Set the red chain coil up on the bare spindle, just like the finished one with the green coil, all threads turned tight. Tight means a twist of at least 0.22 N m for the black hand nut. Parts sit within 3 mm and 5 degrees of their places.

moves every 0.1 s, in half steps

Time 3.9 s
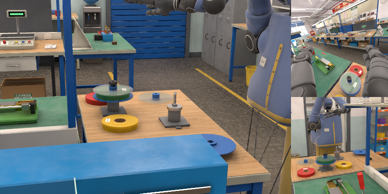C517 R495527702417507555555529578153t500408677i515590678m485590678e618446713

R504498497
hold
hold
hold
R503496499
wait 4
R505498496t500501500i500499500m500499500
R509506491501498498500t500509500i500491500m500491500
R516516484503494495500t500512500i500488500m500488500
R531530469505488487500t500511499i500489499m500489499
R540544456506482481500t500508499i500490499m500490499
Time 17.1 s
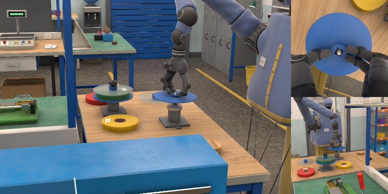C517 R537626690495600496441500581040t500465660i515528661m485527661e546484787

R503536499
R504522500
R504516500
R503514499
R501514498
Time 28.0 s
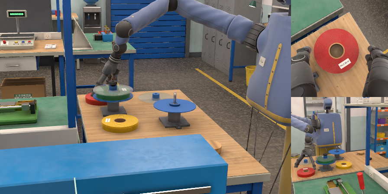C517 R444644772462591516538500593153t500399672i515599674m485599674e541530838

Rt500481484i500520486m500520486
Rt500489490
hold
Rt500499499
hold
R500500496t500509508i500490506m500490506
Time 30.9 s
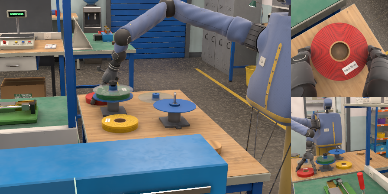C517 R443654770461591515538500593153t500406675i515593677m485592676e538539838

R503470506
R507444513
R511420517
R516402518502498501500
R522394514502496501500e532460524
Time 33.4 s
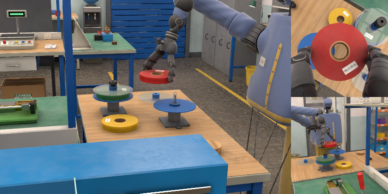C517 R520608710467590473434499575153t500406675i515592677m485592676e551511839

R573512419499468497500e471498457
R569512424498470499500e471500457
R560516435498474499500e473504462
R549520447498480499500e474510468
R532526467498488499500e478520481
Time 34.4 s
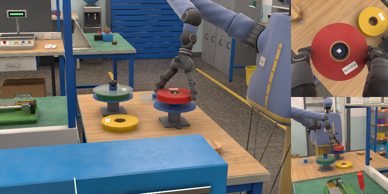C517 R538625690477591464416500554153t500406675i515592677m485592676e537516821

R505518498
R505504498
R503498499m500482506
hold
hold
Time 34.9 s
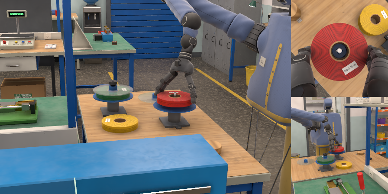C517 R538628690477590464416500554153t500406675i515592677m485592676e536518821

hold
R504502497
R505506496
R504508497
R501508498
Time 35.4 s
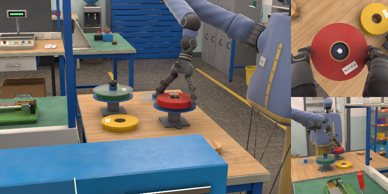C517 R538631690477590464416500554153t500406675i515592677m485592676e536519820

R503510499
R504508497
R504504497
R503500499
R503498499
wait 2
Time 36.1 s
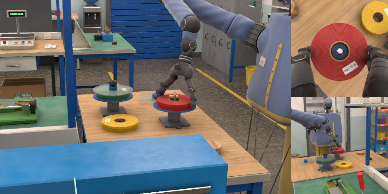C517 R538633690477590464416499554153t500405675i515593677m485594676e534520820

R503500499t500510504i500492503m500491504
Rt500501500i500500501m500500501
Rt500499499i500502499m500501500
Rt500498499i500502498m500502499
Rt500497499i500503498m500502499
Rt500493495i500508494m500508495
Rt500488492i500513491m500512492
Rt500491493i500509494m500509493
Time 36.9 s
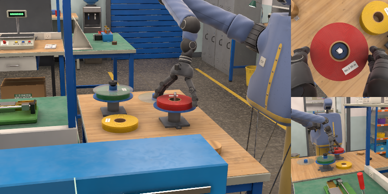C517 R538633690477590464416500554153t500397670i515601671m485602672e534521820

Rt500495497i500504498
Rt500499500m500501499
hold
hold
Rt500501500
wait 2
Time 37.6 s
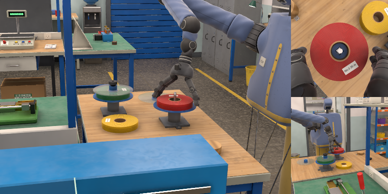C517 R538633690477590464416500554153t500393667i515606669m485606668e534521820

R502486496
R502472496
R503448499e523470517
R503430504501502498500
R499418518501508498500
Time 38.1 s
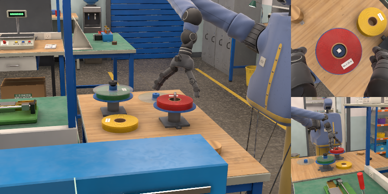C517 R538621691477591465417500555153t500393667i515605669m485606668e539514822

R494422536502514496500
R489438558503520495500e551476562
R485458578505528491500e551488569
R484478592505532491500e548504571
R483494593505534491500e542516570
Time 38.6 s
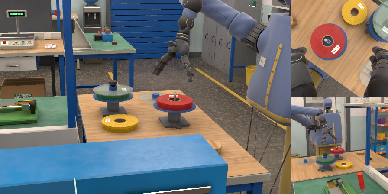C517 R534609711475593472432503573153t500393667i515605669m485606668e551509838

R483506595507536490500
R483514595507536490500t500503503i500495504m500496503
R483520595507536490500t500511508i500487508m500488508e532532558
R483524593507536490500t500512508i500486508m500488508e531532556
R483528593507536490500t500515507i500486506m500488507e529536552
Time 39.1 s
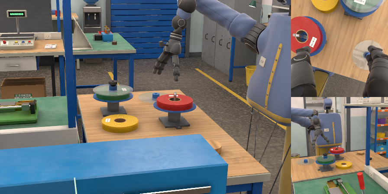C517 R529613734476596483456505590153t500402673i515595675m485597674e561516854

R483532595507536490500t500512503i500488503m500488504e535524549
R484534596507536490500i500490501m500488502e540514544
R484536596507536492500t500502500i500488500m500488501e537524545
R483538593507536492500i500489500m500488500e530540546
R483542593507534492500t500506500i500489500m500489500e527546542
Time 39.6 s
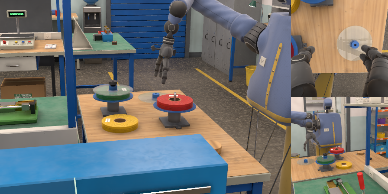C517 R523624762482598494491504600140t500413677i515574678m485576679e570523867

R484546589507532492500t500511500i500488500m500489500
R486550581507528492500t500511500i500488500m500489500
R492554561507522495500t500510500i500488500m500489500
R494552540505514498500t500509500i500488500m500489500
R498544520503508499500t500509500i500488500m500489500e501522507
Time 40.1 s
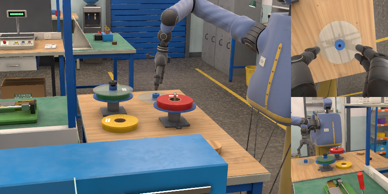C517 R520637778487599500511501599108t500429677i515558678m485561678e574535874

R502532505t500509500i500488500m500489500
R503518499502500501500t500510500i500488500m500489500
R503506499t500510500i500490500m500488500
R503500499t500510500i500495500m500490500
Rt500510500i500497500m500495500
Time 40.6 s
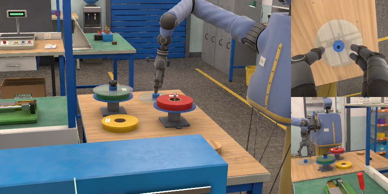C517 R520642779487599501512500599075t500445677i515542678m485543678e573536874

Rt500510500i500498500m500497500
Rt500511500
Rt500503499i500495499m500495499
Rt500502500i500499500m500499500
R502498496t500504500i500498500m500497500
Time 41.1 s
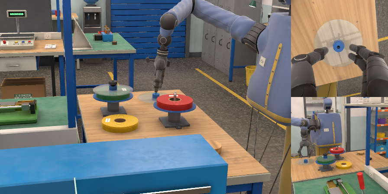C517 R520642779487599501512500599062t500455677i515539678m485539678e573536874

R499506493t500503500i500499500
R496518491t500505500
R498530492t500506499i500495499m500495499
R500536496t500513497i500490498m500490498
R502530496t500503500i500498500m500498500
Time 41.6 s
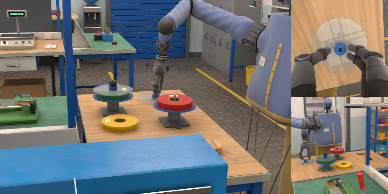C517 R518649778487599501512500599043t500466675i515532677m485532677e570538873

R503520499t500497501i500503501m500504501
hold
hold
hold
Rt500509500i500492500m500491500
Rt500512500i500488500m500488500
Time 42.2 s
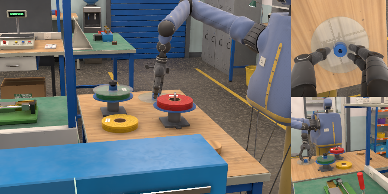C517 R519651778487599501512500599050t500463677i515535678m485535678e570539873

Rt500512500i500488500m500488500
Rt500511500i500489500m500489500
Rt500504499i500498499m500498499
Rt500511496i500492497m500493497
Rt500515493i500489495m500490495
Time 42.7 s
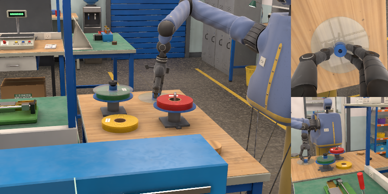C517 R519651778487599501512500599031t500473677i515527678m485526678e570539873

Rt500511495i500491497m500492497
Rt500514495i500487496m500489497
Ri500487497
hold
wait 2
R502486496
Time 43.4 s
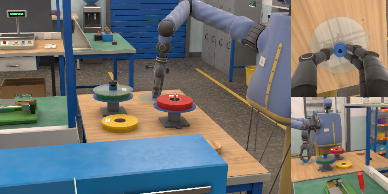C517 R519651778487599501512500599030t500473676i515527678m485525678e570539873

R502470496e508488502
R504444488500498500500
R506422476500496500500t500515495i500487496m500489497
R512414452500490500500t500517494i500485495m500487496
R515416431500484500500t500519494i500484495m500486496e480442457
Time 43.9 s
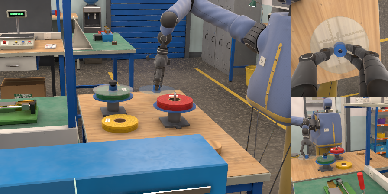C517 R520637773486599500508501600030t500473676i515526678m485525678e570532870

R516424416502482501500t500520493i500483494m500485495e470434445
R521432407501480498500e466436441
R521440402501478498500e464442437
R521446402500478500500e467446434
R523450399498478499500e468450433
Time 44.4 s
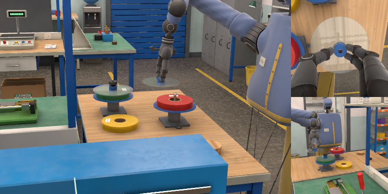C517 R525620749486599499490499599030t500474676i515526678m485525678e561513852

R522450396498476499500e469452431
R522454396498476499500e471454427
R522456396498476499500e472458426
R523456394498476499500e475460425
R523458394497476501500e477462424
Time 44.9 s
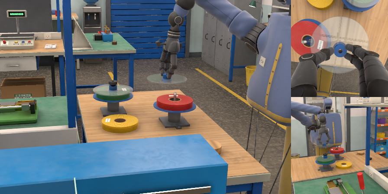C517 R531609722487599497468499595030t500474676i515526678m485525678e552498829

R523462394497476501500e480466423
R523466394498476499500e479470421
R522480401498478499500e478480422
R520494408498480499500
R517516432500484500500
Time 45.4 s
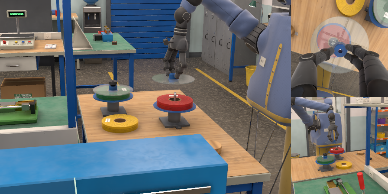C517 R537603695488599494449499586030t500474676i515526678m485525678e547490806

R513534455499490502500
R508538477497496501500
R504532493
R503518499
hold
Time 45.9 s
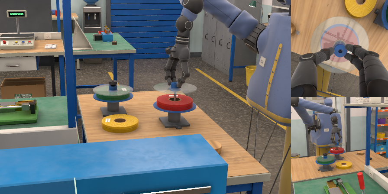C517 R538611689489599493445500584030t500474676i515526678m485525678e541494799

R504498497
hold
hold
hold
hold
R503504499
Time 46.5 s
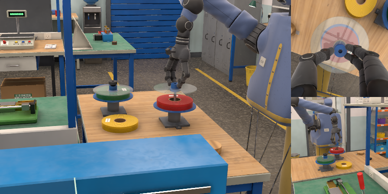C517 R538612689488599493445500584030t500474676i515526678m485525678e541494799

R504510500
R503512499
R503508499e497504501
R503504499
R504500497
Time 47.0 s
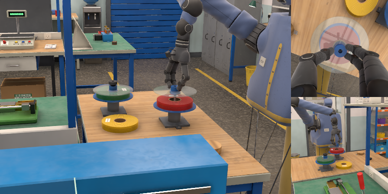C517 R538615689488599493445500584030t500474676i515526678m485525678e540495798

hold
hold
hold
R503504499
R503514499
R503524499
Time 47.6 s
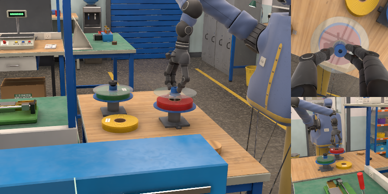C517 R538617689488599493445500584030t500474676i515526678m485525678e539496798

R503528499
R504524497
R504518497
R504514500
R503512499
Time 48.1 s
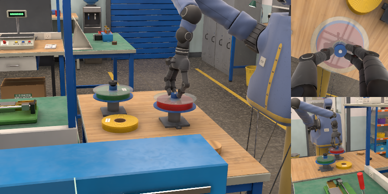C517 R538624689488599493445500584030t500474676i515526678m485525678e536500796

R503508499
hold
hold
R503498499
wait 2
Rt500510497i500491498m500493498
Rt500501500i500499500m500499500
Rt500499500i500501500m500501500
R502500496t500498500i500503500m500503500
Rt500497500i500504500m500504500
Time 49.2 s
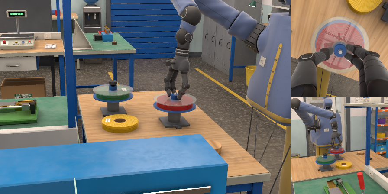C517 R538625689488599493445500584034t500471677i515528678m485527678e536501796

Rt500492500i500508500m500509500
R503498499t500489500i500510500m500514500
Rm500515500
Rm500512500
Rm500508500
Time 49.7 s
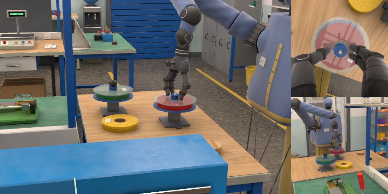C517 R538625689488599493445500584059t500460677i515539678m485542678e536501796

Rm500504500
Rm500501501
Rm500499501
Rm500498501
Rm500497500
R503492499m500496500
R502480496m500495500e509490509
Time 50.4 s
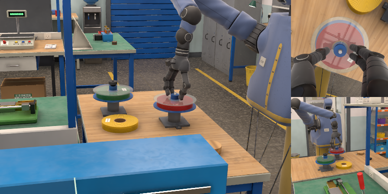C517 R538625689488599493445500584060t500459677i515539678m485543678e536501796

R502462492500498500500e514480508
R500446484e517474502
R492448464501494498500e510476481
R484462437503486499500
R478482411504482497500t500498500i500502500m500501500
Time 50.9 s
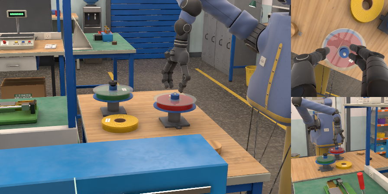C517 R536613679490599493439499579058t500459677i515539678m485540678e539494791

R473500394504480497500
R472516392504480497500t500498500e479512396
R473524394503480499500m500501500e482516395
R477528396501478498500e483522397
R475532395501478498500e486526397
